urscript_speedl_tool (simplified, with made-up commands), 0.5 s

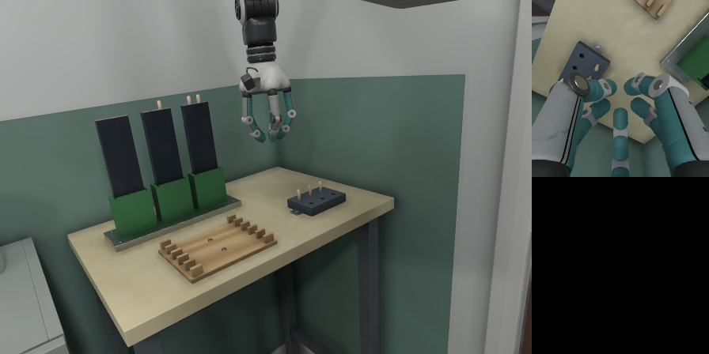R -9 158 782, 0 100 -1, -33 0 94, 25, tips 0 -20 146, 20 -7 147, 12 16 146, -12 17 147, -19 -6 147. Base. Camera 337, -3 31 95, 99 10 0

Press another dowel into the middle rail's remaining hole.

speedl(in_tool([-0.093, -0.029, 0.178, 0.00, 0.00, 0.00]), a=5)
rq_move(216)
set_thumb([0.000, 0.000, 0.000])
set_index([0.000, 0.000, 0.000])
set_middle([0.000, 0.000, 0.000])
set_ring([0.000, 0.000, 0.000])
set_little([0.000, 0.000, 0.000])
set_base([0.000, 0.000, 0.000])
